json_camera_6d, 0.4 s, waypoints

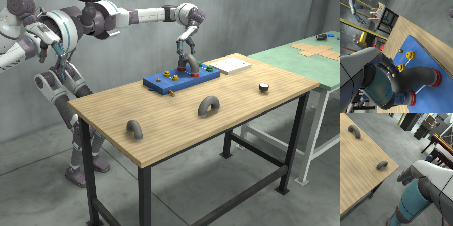R -486 -210 1422, -2 88 48, 84 28 -47, 119, tips 21 -14 152, 30 130 154, 6 130 155. L 109 -324 1953, 26 96 6, 77 -24 59, 40, tips 21 -28 153, 34 -90 155, 9 -89 154. Base. Camera 1640, 2 -88 -48
{"right": {"position": [-0.486, -0.210, 1.422], "rotation": [0.542, -0.392, 0.744, 0.840, 0.278, -0.465], "gripper": 0.119, "thumb": [0.021, -0.014, 0.152], "index": [0.030, 0.130, 0.154], "middle": [0.006, 0.130, 0.155]}, "left": {"position": [0.109, -0.324, 1.953], "rotation": [-0.582, 0.104, 0.807, 0.771, -0.244, 0.588], "gripper": 0.040, "thumb": [0.021, -0.028, 0.153], "index": [0.034, -0.090, 0.155], "middle": [0.009, -0.089, 0.154]}, "base": [0.000, 0.000, 0.000]}

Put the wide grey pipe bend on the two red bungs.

{"right": {"position": [-0.486, -0.210, 1.422], "rotation": [0.542, -0.392, 0.744, 0.840, 0.278, -0.466], "gripper": 0.119, "thumb": [0.021, -0.014, 0.152], "index": [0.030, 0.130, 0.154], "middle": [0.006, 0.130, 0.155]}, "left": {"position": [0.109, -0.319, 1.956], "rotation": [-0.581, 0.103, 0.808, 0.773, -0.244, 0.586], "gripper": 0.027, "thumb": [0.020, -0.037, 0.151], "index": [0.032, -0.084, 0.154], "middle": [0.010, -0.086, 0.153]}, "base": [0.000, 0.000, 0.000]}
